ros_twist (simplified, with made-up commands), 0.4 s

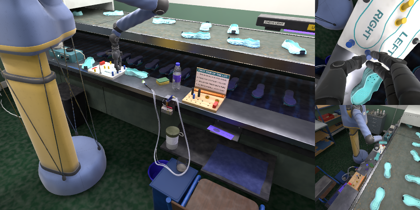R 513 -256 817, 8 2 -100, 96 26 9, 2, tips 0 -13 176, 15 17 178, -15 6 176. Base. Camera -1011 -1080 1562, 80 24 -55, 30 -96 1

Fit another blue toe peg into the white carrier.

twist: {linear: {x: -0.001, y: 0.000, z: -0.015}, angular: {x: 0.00, y: 0.00, z: 0.00}}
gripper: {position: 0.000}
thumb: {thumb_x: 0.000, thumb_y: 0.000, thumb_z: 0.000}
index: {index_x: 0.000, index_y: 0.000, index_z: 0.000}
middle: {middle_x: 0.000, middle_y: 0.000, middle_z: 0.000}
cmd_vel: {linear: {x: 0.000, y: 0.000}, angular: {z: 0.000}}
